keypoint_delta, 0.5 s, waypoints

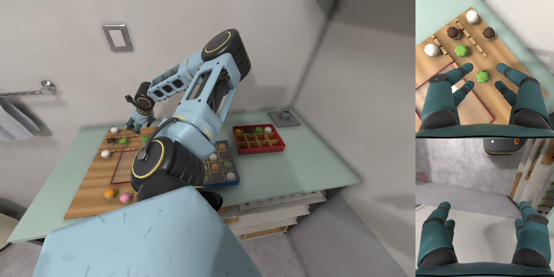R 476 315 -124, 0 100 0, -35 0 94, 112, tips 19 -66 131, 19 66 131, -19 66 131, -19 -66 131. L -307 444 540, -45 84 29, 53 0 85, 38, tips 19 27 131, 19 -27 131, -19 -27 131, -19 27 131. Base. Head 70 44. Camera 559, 0 70 72, 100 0 0

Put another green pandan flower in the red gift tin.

R501500500 L488511500491500493499499499t500500500i500500500m500500500r500500500 B500500500 E499500
